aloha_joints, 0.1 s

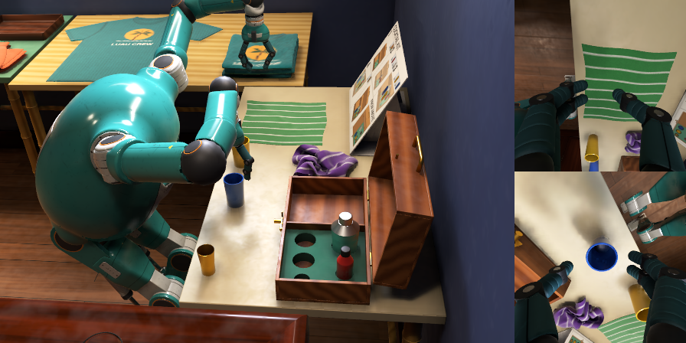R joints 134 66 -72 133 -66 90 127, 346 -98 918, 1 0 -100, -87 49 -1, 79, tips 0 -49 145, 12 48 147, -12 47 147. L joints 126 123 -71 120 -65 105 30, 345 430 972, 0 0 -100, 100 1 0, 35, tips 0 27 145, 12 -26 146, -12 -26 146. Torso joints 328. Base. Camera 640 -1384 1825, -14 81 -57, 99 13 -6
[2.199, 2.153, -1.241, 2.098, -1.130, 1.837, 0.521, 0.28, 0.000, 0.027, 0.145, 0.012, -0.026, 0.146, -0.012, -0.026, 0.146, 2.330, 1.149, -1.249, 2.316, -1.153, 1.564, 2.218, 0.63, 0.000, -0.049, 0.145, 0.012, 0.048, 0.147, -0.012, 0.047, 0.147, 0.328, 0.000, 0.000, 0.000]

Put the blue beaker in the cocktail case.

[2.199, 2.153, -1.241, 2.098, -1.130, 1.837, 0.521, 0.28, 0.000, 0.027, 0.145, 0.012, -0.026, 0.146, -0.012, -0.026, 0.146, 2.323, 1.146, -1.253, 2.321, -1.163, 1.557, 2.227, 0.63, 0.000, -0.049, 0.145, 0.012, 0.048, 0.146, -0.012, 0.048, 0.147, 0.328, 0.000, 0.000, 0.000]
